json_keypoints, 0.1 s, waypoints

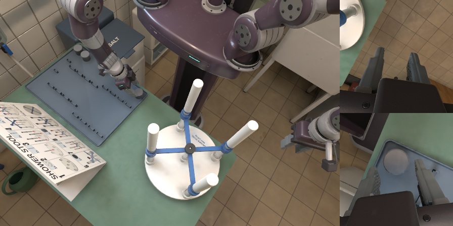R 233 -130 67, -24 35 -91, 82 57 0, 54. L 191 476 335, 0 0 -100, -38 92 0, 36. Base. Camera 617 243 968, -39 -18 -90, -60 79 10
{"right": {"points": [262.5, -171.6, 175.2, 202.9, -151.5, 66.6, 263.6, -108.8, 66.5]}, "left": {"points": [191.3, 475.9, 454.5, 180.7, 502.3, 334.6, 202.1, 450.1, 334.5]}, "base": [0.0, 0.0, 0.000]}

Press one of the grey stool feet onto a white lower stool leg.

{"right": {"points": [258.7, -168.1, 160.3, 199.8, -147.4, 51.3, 260.6, -105.0, 51.7]}, "left": {"points": [190.9, 475.9, 454.5, 180.1, 502.6, 334.5, 201.8, 449.7, 334.4]}, "base": [0.2, -1.0, 0.000]}
